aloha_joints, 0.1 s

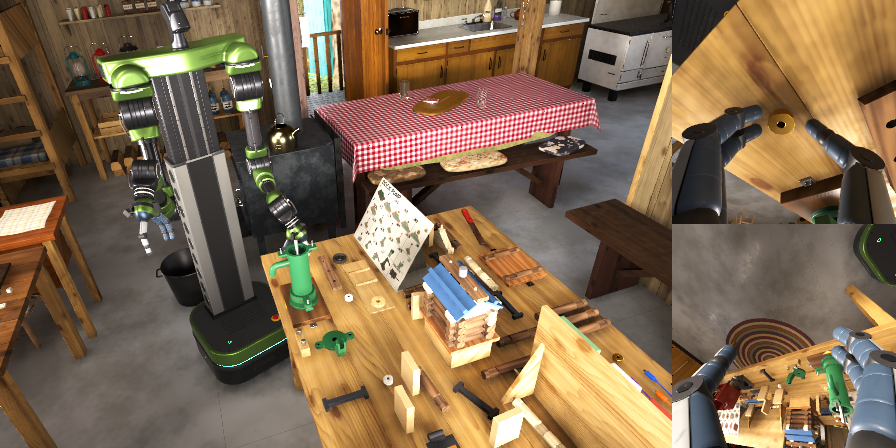R joints 17 13 134 -13 -95 -156, 522 -369 370, 29 0 -96, -69 69 -21, 106, tips 0 -62 145, 12 61 146, -12 61 146. L joints -15 -11 99 -28 -58 -122, 455 155 19, 7 -11 -99, 85 53 0, 48, tips 0 33 146, 12 -32 147, -12 -32 146. Torso joints 719. Base. Camera 1888 -594 1190, -70 47 -54, 59 81 -7
[-0.257, -0.188, 1.737, -0.493, -1.010, -2.122, 0.38, 0.000, 0.033, 0.146, 0.012, -0.032, 0.147, -0.012, -0.032, 0.146, 0.294, 0.228, 2.333, -0.233, -1.650, -2.727, 0.84, 0.000, -0.062, 0.145, 0.012, 0.061, 0.146, -0.012, 0.061, 0.146, 0.719, 0.000, 0.000, 0.000]

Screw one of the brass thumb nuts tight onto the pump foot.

[-0.257, -0.188, 1.730, -0.496, -1.003, -2.116, 0.37, 0.000, 0.031, 0.146, 0.012, -0.030, 0.147, -0.012, -0.030, 0.146, 0.294, 0.229, 2.331, -0.234, -1.649, -2.727, 0.84, 0.000, -0.063, 0.145, 0.012, 0.061, 0.146, -0.012, 0.061, 0.146, 0.719, 0.000, 0.000, 0.000]
